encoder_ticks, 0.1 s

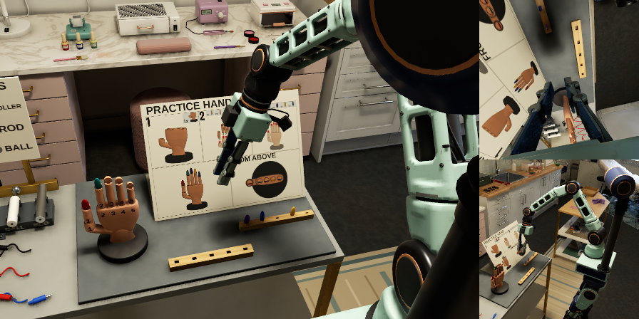R joints 8 35 22 101 9 44 -86, 524 169 216, 0 33 -94, -100 0 0, 24. Torso joints 439. Base. Camera -247 390 901, 74 -25 -63, -28 -96 5
2138,2443,2299,3195,2155,2543,1066,24,439,0,0,2048

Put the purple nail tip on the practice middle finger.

2186,2482,2298,3216,2152,2504,1008,24,439,0,0,2048
